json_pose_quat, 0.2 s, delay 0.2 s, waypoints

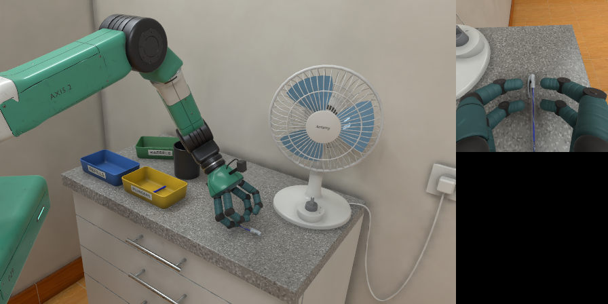R 574 276 28, 49 -49 -72, -71 -71 0, 23, tips 18 -19 131, 18 19 131, -18 19 131, -18 -19 131. Camera 372 -507 573, 16 90 -41, 99 -16 4
{"arm": {"position": [0.574, 0.276, 0.028], "rotation": [0.141, 0.857, -0.357, 0.343], "gripper": 0.023, "thumb": [0.018, -0.019, 0.131], "index": [0.018, 0.019, 0.131], "middle": [-0.018, 0.019, 0.131], "ring": [-0.018, -0.019, 0.131]}}

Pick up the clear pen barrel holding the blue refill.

{"arm": {"position": [0.575, 0.275, 0.010], "rotation": [0.144, 0.856, -0.355, 0.348], "thumb": [0.018, -0.020, 0.130], "index": [0.018, 0.020, 0.131], "middle": [-0.018, 0.018, 0.130], "ring": [-0.018, -0.020, 0.131]}}
